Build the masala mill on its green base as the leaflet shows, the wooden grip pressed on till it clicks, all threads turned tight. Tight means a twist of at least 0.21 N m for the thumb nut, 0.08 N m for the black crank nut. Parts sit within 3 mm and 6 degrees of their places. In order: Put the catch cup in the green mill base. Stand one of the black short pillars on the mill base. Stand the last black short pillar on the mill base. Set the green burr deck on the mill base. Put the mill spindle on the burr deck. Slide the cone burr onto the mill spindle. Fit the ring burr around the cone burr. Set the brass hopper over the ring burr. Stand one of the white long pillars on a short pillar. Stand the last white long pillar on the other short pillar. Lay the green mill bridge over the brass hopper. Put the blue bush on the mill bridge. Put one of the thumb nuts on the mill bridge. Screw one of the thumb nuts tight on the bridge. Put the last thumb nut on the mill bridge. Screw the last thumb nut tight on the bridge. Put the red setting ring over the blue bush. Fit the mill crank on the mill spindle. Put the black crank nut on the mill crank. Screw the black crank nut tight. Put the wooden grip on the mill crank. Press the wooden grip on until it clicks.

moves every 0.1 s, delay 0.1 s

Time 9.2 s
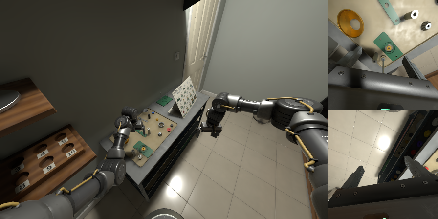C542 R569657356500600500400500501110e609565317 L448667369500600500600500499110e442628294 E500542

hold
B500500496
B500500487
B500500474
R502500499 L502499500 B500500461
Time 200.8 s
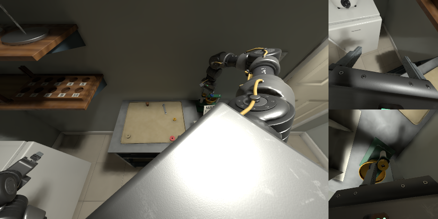C554 R580661406500600500427499568035e599562355 L360619269439570538554500584110e427640213 E459554

R499499499500488500500
R500500500500468500500
R500500500500451499500
R500500500500445499500
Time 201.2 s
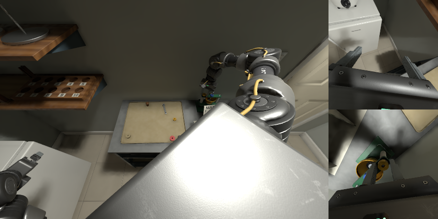C554 R580661406500600500407500538035e599562356 L360619269439570538554500584110e427640213 E459554

R499499500500443500500
R500500500500444500500
R500500500500444500500
R500500500500443500500
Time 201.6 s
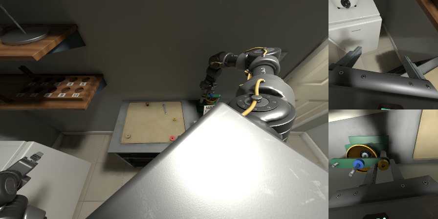C554 R580661406500600500407500463035e599562356 L360619269439570538554500584110e427640213 E459554

R500499500500443500500e499496502
R500500500500444500500
R500499500500444500500
R500500499500444500500
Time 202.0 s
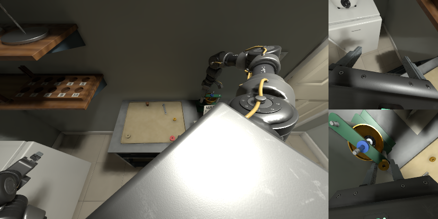C554 R580661406500600500460500408035e599560356 L360619269439570538554500584110e427640213 E459554

R500500500500444500500
R501500500500444500500
R500500500501444500500
R500500500501444500500e500496501
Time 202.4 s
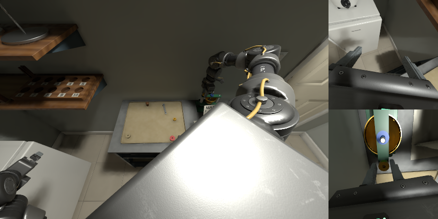C554 R580661406500600500535500406035e598560356 L360619269439570538554500584110e427640213 E459554

R500499500500455500500
R500499500500476500500
hold
hold
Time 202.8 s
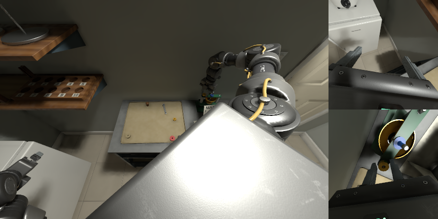C554 R580661406500600500570500428035e598559357 L361619269439570538554500584110e427640213 E459554

R500500500500500500480
hold
hold
hold
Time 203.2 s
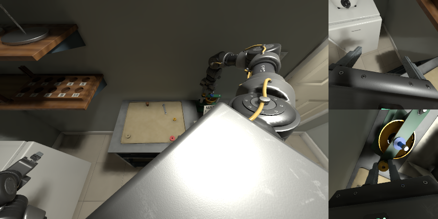C554 R580661406500600500570500428025e598559357 L360619269439570538554500584110e427640213 E459554

R499500500500512500500
R499500500500532500500
R499500500500549500500
R499500500500555500500
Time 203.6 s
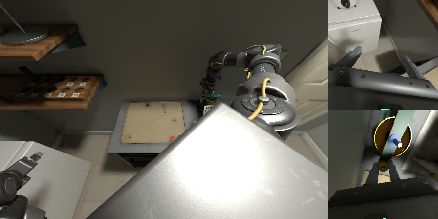C554 R580661406500600500540500408025e598560357 L360619269439569538554500584110e426640213 E459554

R499500500500556500500
R499500501500556500500
R499500501500556500500e499500501
R499500501500557500500
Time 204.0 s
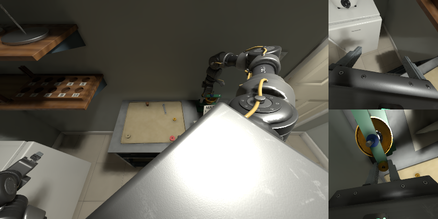C553 R580661406500600500465500406025e599561356 L360619269439569538554500584110e427640213 E459554

R499500502500557500500
R499500502500556500500
R499500502500556500500
R500500503500556500500
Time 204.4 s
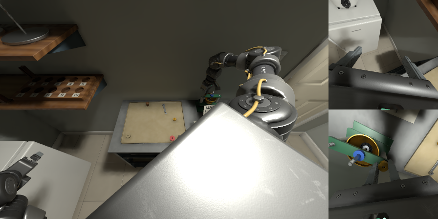C553 R580661405500600500410500457025e599561356 L360619269439569538554500584110e427641213 E459554

R500500503500557500500
R500500503500557500500
R501500503500557500500
R501500503500557500500e499500501
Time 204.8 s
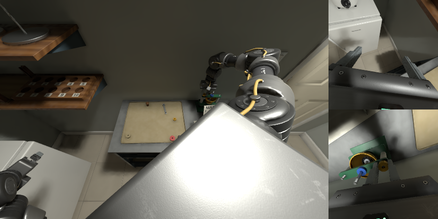C553 R580661405500600500405500532025e599563356 L361620269439570538554500584110e427640213 E459554

R501500503500544500500
R502500503500524500500
hold
hold
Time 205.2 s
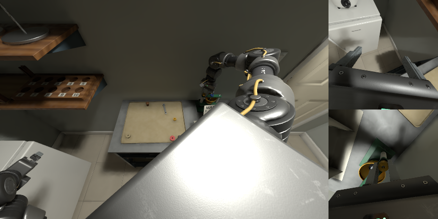C553 R580661405500600499425500566025e599563356 L361619269439570538554500584110e427640214 E459554

hold
R502500503501500500510
hold
hold
hold
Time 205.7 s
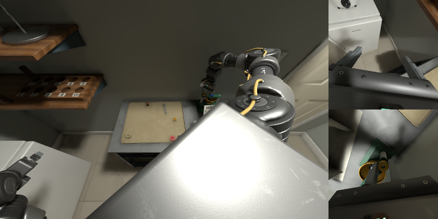C554 R580661406500600500425500567035e599562356 L361619269439570538554500584110e427640213 E459554

R500500500500500500500
hold
R499499499500488500500
R500499500500468500500
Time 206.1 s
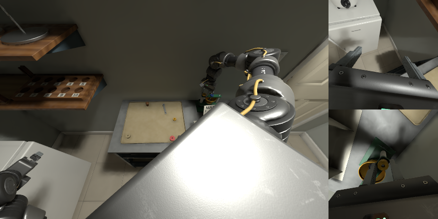C554 R580661406500600500423500563035e599562356 L361619269439570538554500584110e427640213 E459554

R501500500500451500500
R501500501500445500500
R500500500500444500500
R500499500500443500500
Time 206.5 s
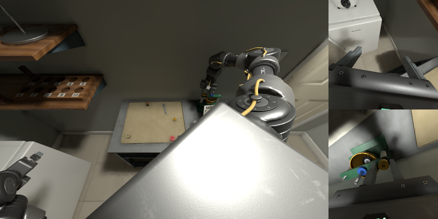C554 R580661406500600500400500499035e599562356 L360619269439570538554500584110e427640213 E459554

R499499500500443500500
R500499500500444500500
R500500500500444500500e499495500
R501500500500444500500
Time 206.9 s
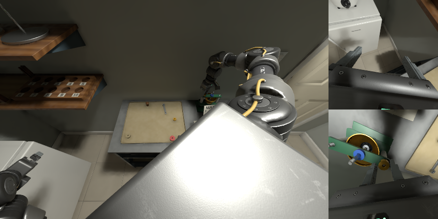C554 R580661406500600500429500429035e598561356 L361619269439570538554500584110e427640213 E459554

R500500500500443500500
R500500499500444500500
R500499500501444500500
R500499500501444500500
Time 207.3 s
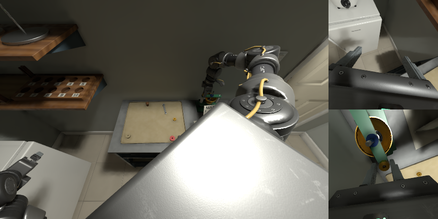C554 R580661406500600500499500400035e598560356 L361619269439570538554500584110e427640213 E459554

R500500500500444500500
R500500500500443500500
R500500500500455500500e498496503
R500499500500476500500
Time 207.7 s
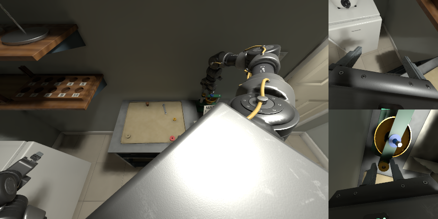C554 R580661406500600500566500425035e598559357 L360619269439570538554500584110e427640213 E459554

hold
hold
R501500499500500500480
hold
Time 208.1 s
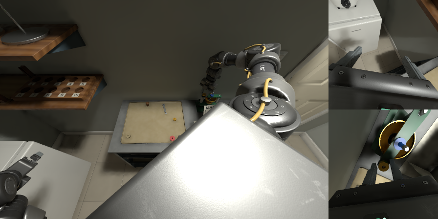C554 R580661406500600500571500429035e598559357 L360619269439570538554500584110e427640213 E459554

R500500500
hold
hold
hold
R500500500500512500500
